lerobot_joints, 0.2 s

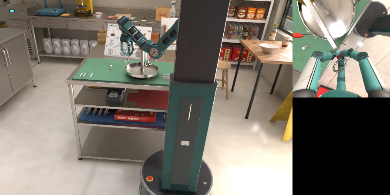R joints -71 32 97 -45 -108 -136, 308 392 1021, 7 -10 -99, -100 -3 -6, 3, tips 0 -12 150, 8 5 150, -8 5 150. Torso joints 745. Base. Camera -1245 185 1558, 87 4 -49, 7 -100 4
{"j1.pos": -70.9, "j2.pos": 32.0, "j3.pos": 97.0, "j4.pos": -45.0, "j5.pos": -108.4, "j6.pos": -135.7, "grip.pos": 2, "thumb_x.pos": 0.0, "thumb_y.pos": -11.6, "thumb_z.pos": 150.0, "index_x.pos": 8.1, "index_y.pos": 4.7, "index_z.pos": 149.7, "middle_x.pos": -7.9, "middle_y.pos": 4.5, "middle_z.pos": 149.5, "t1.pos": 744.8, "forward.pos": 0.0, "left.pos": 0.0, "turn_left.pos": 0.0}

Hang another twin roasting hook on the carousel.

{"j1.pos": -70.3, "j2.pos": 29.8, "j3.pos": 99.3, "j4.pos": -44.2, "j5.pos": -106.6, "j6.pos": -140.2, "grip.pos": 0, "thumb_x.pos": 0.0, "thumb_y.pos": -3.8, "thumb_z.pos": 146.0, "index_x.pos": 5.1, "index_y.pos": -0.3, "index_z.pos": 147.6, "middle_x.pos": -1.9, "middle_y.pos": -3.4, "middle_z.pos": 145.2, "t1.pos": 744.8, "forward.pos": 0.2, "left.pos": 0.0, "turn_left.pos": 0.0}
